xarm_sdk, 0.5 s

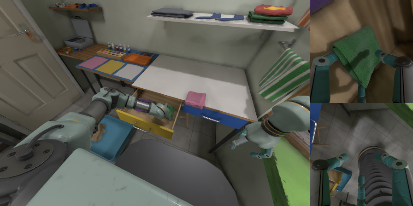R 393 -266 860, 0 0 -100, -100 0 0, 72, tips 0 -44 146, 38 22 147, -38 22 147. L 586 139 655, 60 -1 -80, 80 -1 60, 77, tips 0 46 146, 40 -23 146, -40 -23 147. Base. Head 22 48. Camera 99 29 1321, 62 25 -75, 37 -93 0
right.set_servo_cartesian([393.3, -265.7, 860.4, -179.8, 0.0, -90.2])
right.set_gripper_position(428)
right.move_thumb(0.0, -44.0, 146.2)
right.move_index(37.9, 22.0, 146.7)
right.move_middle(-37.6, 21.8, 146.7)
left.set_servo_cartesian([585.7, 138.8, 655.3, 143.0, 0.0, 89.3])
left.set_gripper_position(458)
left.move_thumb(0.0, 46.1, 146.4)
left.move_index(40.4, -23.3, 146.2)
left.move_middle(-39.9, -23.0, 146.7)
base.move(0.0, 0.0, 0.0)
head.move(21.9, 48.0)

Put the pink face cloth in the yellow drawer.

right.set_servo_cartesian([393.4, -265.8, 860.3, -179.9, 0.0, -90.2])
right.set_gripper_position(430)
right.move_thumb(0.0, -44.2, 146.2)
right.move_index(38.5, 22.3, 146.4)
right.move_middle(-37.6, 21.6, 146.7)
left.set_servo_cartesian([584.7, 139.1, 658.7, 143.0, 0.0, 89.3])
left.set_gripper_position(456)
left.move_index(40.3, -23.0, 146.1)
left.move_middle(-39.9, -22.7, 146.8)
base.move(-0.2, 0.0, 0.0)
head.move(21.8, 48.0)
